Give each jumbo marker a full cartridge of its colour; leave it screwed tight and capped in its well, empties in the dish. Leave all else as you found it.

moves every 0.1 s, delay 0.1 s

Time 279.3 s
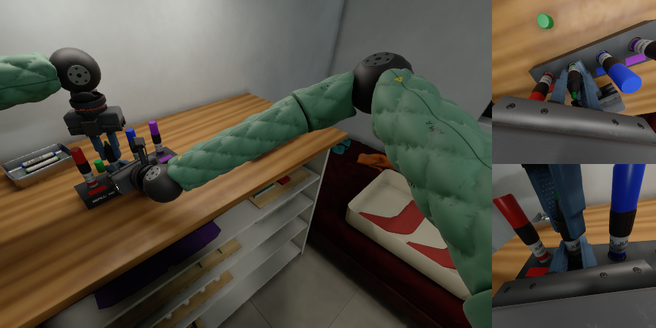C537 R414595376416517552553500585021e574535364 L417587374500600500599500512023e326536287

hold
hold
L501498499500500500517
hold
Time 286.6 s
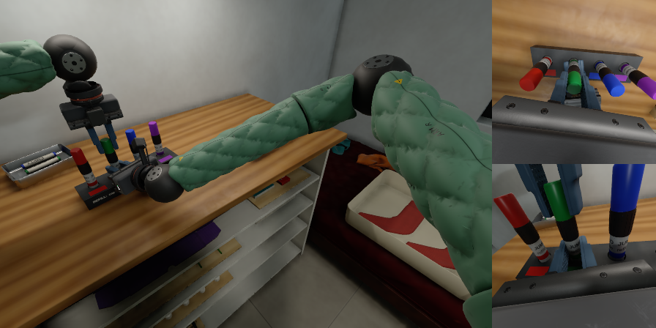C537 R413596376416517551552500585021e574536365 L417581374500600500578500563023e326533287

L501498499
R501499499 L501495499
L501493499
hold
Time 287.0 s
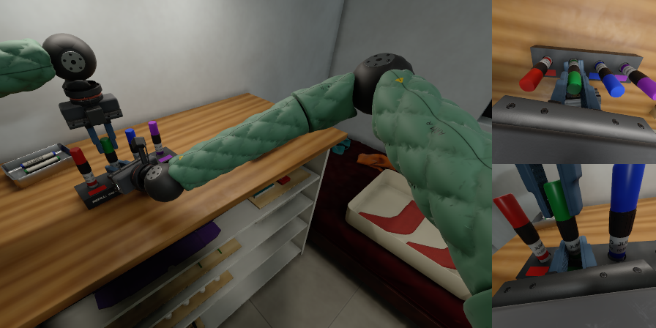C537 R414595376416517551552500585021e574535364 L417581374500600500578500563022e326533287

hold
hold
hold
R501502499500501500520 L501495499500500500518
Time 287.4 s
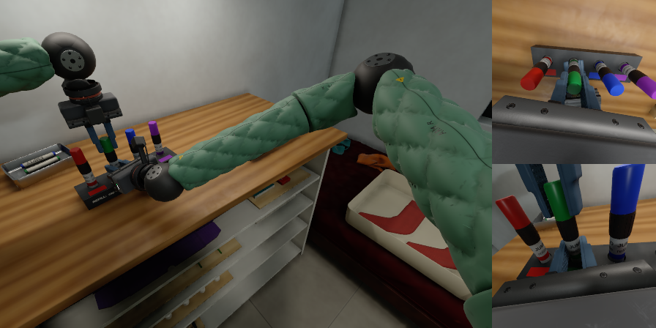C537 R414595376416517551552500585021e575535364 L417581374500600500578500563022e326533287

hold
hold
hold
R504498497 L501495499
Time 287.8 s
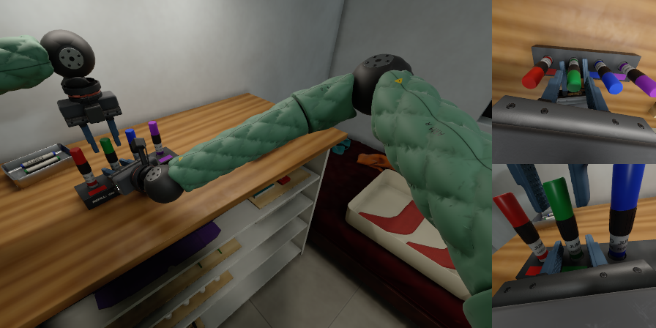C537 R414596376416517552553500585041e574536364 L417580374500600500578500563040e326533287

R510496494 L501488499e503494503
R517494486 L499478497
R522492476 L495469492
R512493470e502493499 L487473484
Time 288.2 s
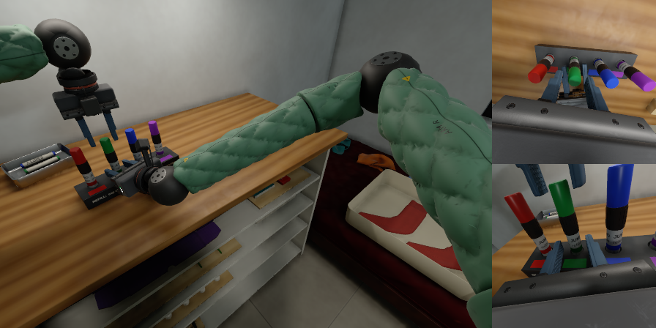C537 R420594370416517552553500585041e579534363 L416572372500600500578500563040e326530285

R489495468e478496501 L477488475
R476498472 L474501473
R478499480 L480504479
R489498489 L490501489
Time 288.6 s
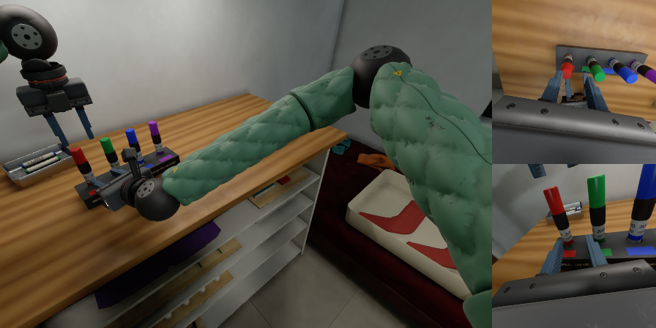C537 R414593360416517552553500585041e572532364 L407570364500600501578499563040e321533276

R498498495 L499499495
L502498498
hold
hold
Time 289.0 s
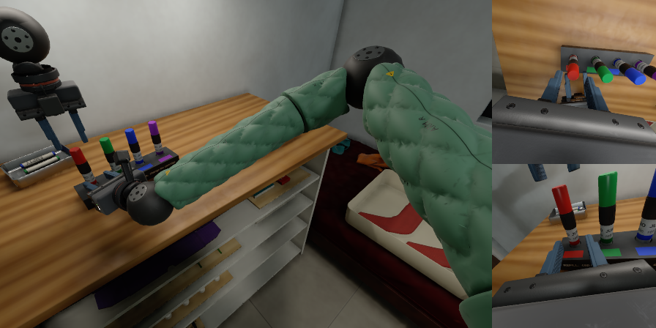C537 R412593358416517552553500585041e568532364 L405570362500600500578500563040e320535272

hold
hold
L501498499
hold
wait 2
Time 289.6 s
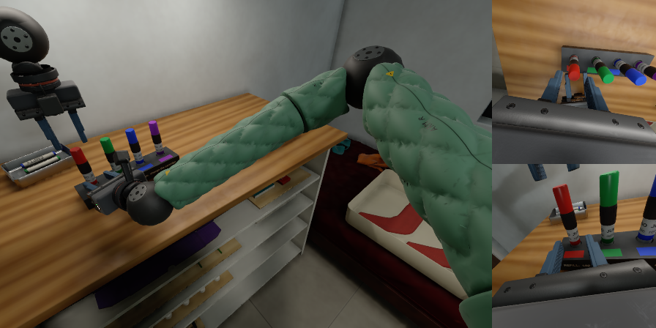C537 R412593358416517552553500585041e568532364 L405570362500600500578500563040e320535272

R496499502 L501503499
R491501505 L501508499500499500500
R484502509500499500500 L501516499
R480503512 L502520499
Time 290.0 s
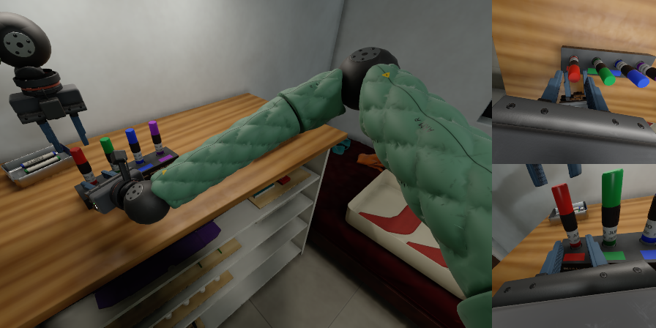C537 R408594361416517552552500585041e565533364 L405574362500600500577500563040e319536272

R483502510 L502518499e500502501
R488501507 L502512499e500501501
L502504498
R499498499
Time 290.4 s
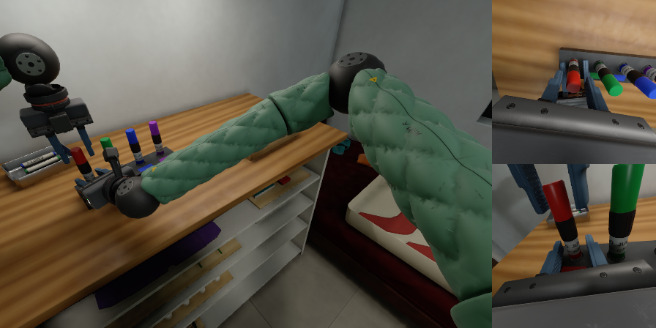C537 R403595364416517551552500585041e562535364 L406580362500600500577500563040e320537271

L501498499
hold
R501499499500500500460 L500498499500500500460
hold
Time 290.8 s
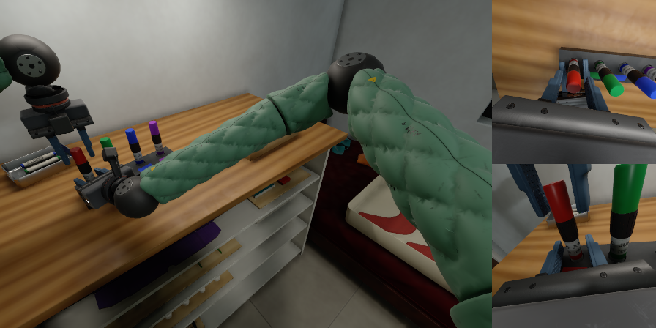C537 R403595364416517551552500585041e561535364 L406580362500600500577500563040e319537271

L501498499
hold
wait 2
L501498499
L501493499
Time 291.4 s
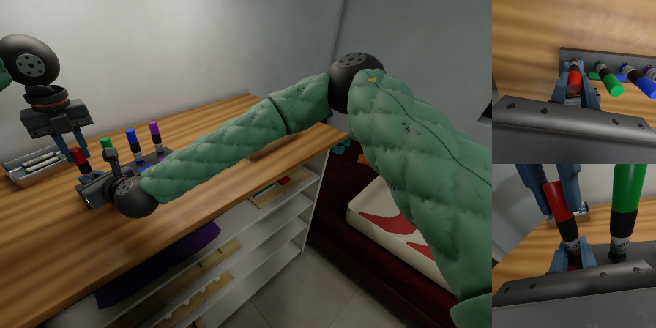C537 R403595364416517551552500585021e561535364 L406580362500600500577500563022e319537271

L501485499
L501473499
L500464500
L493469506
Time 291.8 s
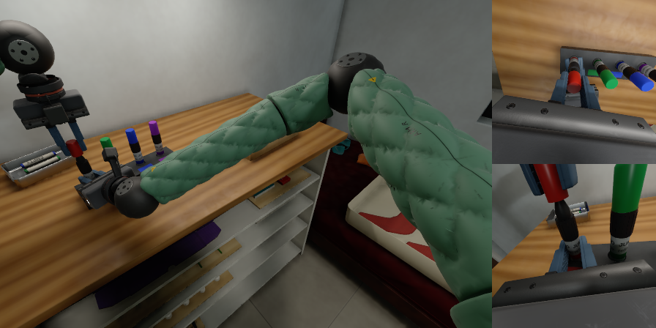C537 R403595364416517551552500585020e561535364 L405571362500600500577500563022e320535272

L485482513
L478509519500499500500e500502501
L475534522500498500500
L475547522500498500500
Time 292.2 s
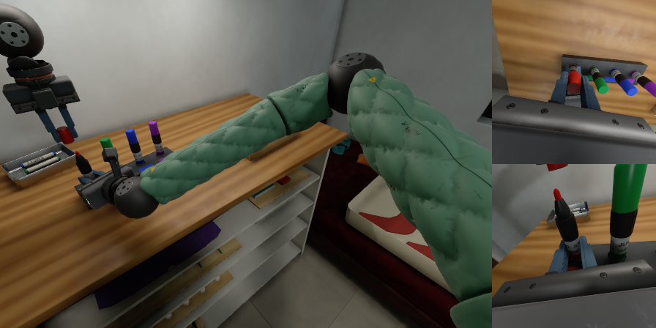C537 R403595364416517551552500585020e561535364 L398571368500600500577500564022e320535272

L480548518500498501500
L484548514
L488544510
L492541506e500510503
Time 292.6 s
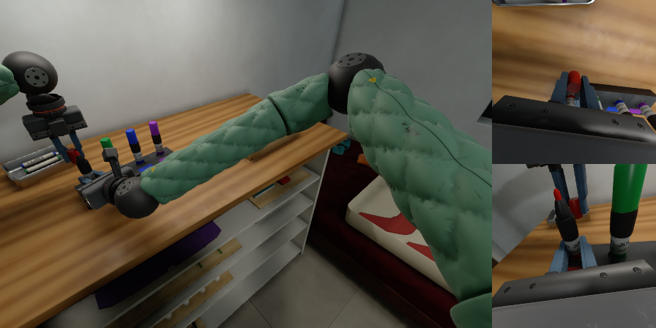C537 R403596364416517551552500585020e561535364 L389594376500600499575501566022e319542272

L496536503501499500500e501507504
L499526501
L500517499
L501507499
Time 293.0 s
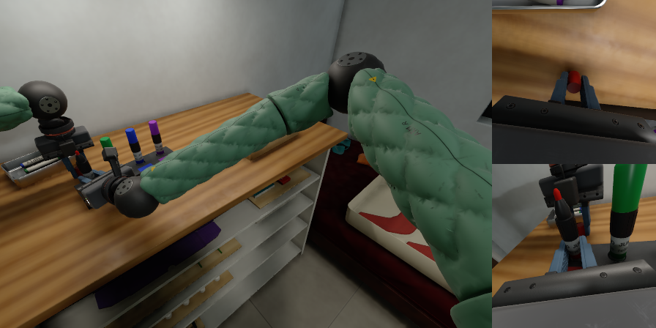C537 R403595364416517551552500585020e561535364 L388607377500600500575500566022e319544272

hold
hold
L501500499500500500514
hold
hold
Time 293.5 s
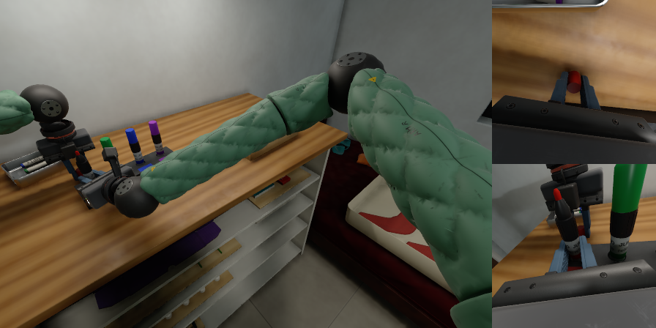C537 R403595364416517551552500585020e561535364 L388607378500600500575500566030e319545272

hold
L501496499
L501490499
L502481499
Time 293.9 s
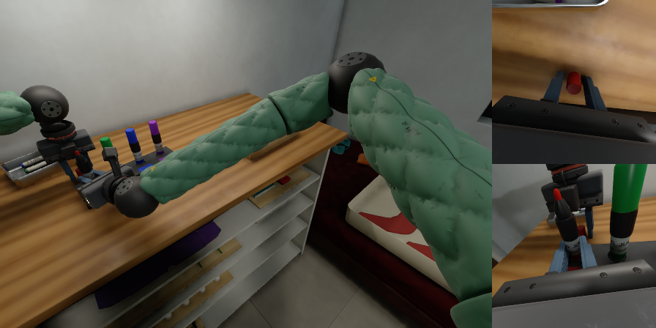C537 R403595364416517551552500585020e561535364 L388607377500600500575500566036e319545272

L502466499500502500500
L503454498500505500500
L507448493500514500500e503487504
L512446489500524500500e502485502
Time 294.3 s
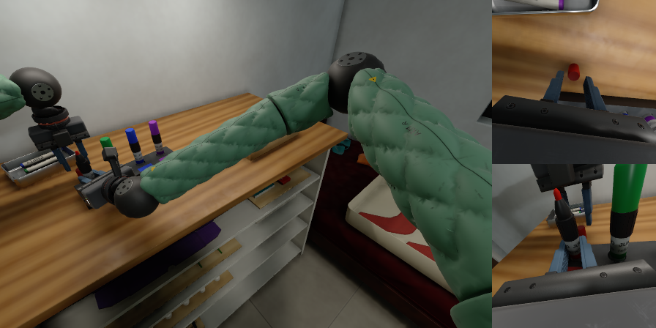C537 R403595364416517551552500585020e561535364 L389593377500600500578500562036e319541272

L518450484500535500500e503487504
L521457481500542500500e503490504
L523463480500547500500e503492505
L523470480500548500500e503493505
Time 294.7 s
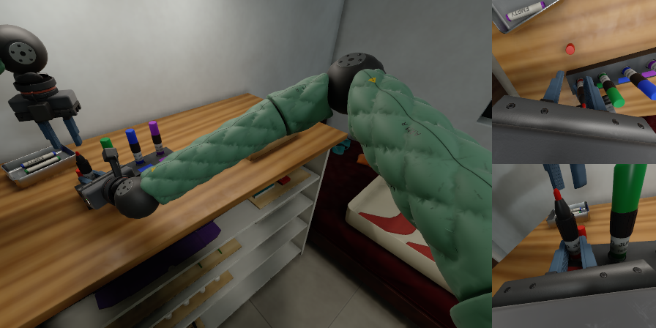C537 R403595364416517551552500585020e561535364 L395575372500600500597500522036e320537272

L523484480500548500500
L522497480500545500500
L515516486499531500500
L508530493499515500500
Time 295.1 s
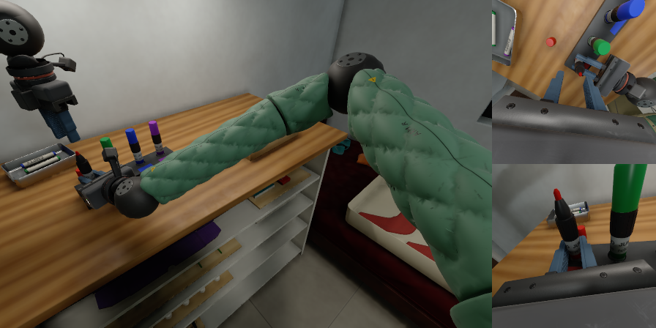C537 R403595364416517551552500585020e561535364 L404568364500600501590500456036e320535272

L503537497500505500500e499510500
L501534499e498508498
R501498499 L501525499
L501517499
